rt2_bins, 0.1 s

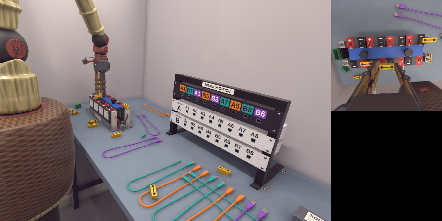R 465 184 162, -1 0 -100, -18 -98 0, 46. Base. Camera -89 -748 440, 73 60 -33, 65 -75 9

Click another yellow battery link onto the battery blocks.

0 128 128 126 128 128 129 191 128 128 128
